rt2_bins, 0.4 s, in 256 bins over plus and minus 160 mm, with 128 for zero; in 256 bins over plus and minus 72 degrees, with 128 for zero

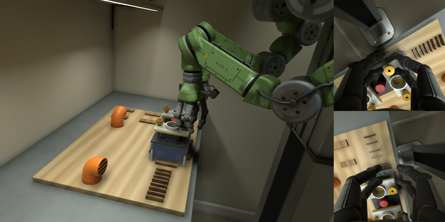R 302 -125 176, -3 -10 -99, -98 22 1, 33, tips 18 -24 147, 18 24 147, -18 25 147, -18 -25 147. L 293 70 154, -12 4 -99, 53 84 -3, 27, tips 18 21 147, 18 -21 147, -18 -22 146, -18 22 146. Base. Camera 277 735 473, 14 -91 -39, -98 -19 10

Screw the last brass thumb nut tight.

0 128 128 128 128 128 128 189 128 128 128 128 128 128 128 128 128 128 128 128 127 119 128 128 132 201 201 128 128 128 128 128 128 128 128 128 128 128 128 128 128 128
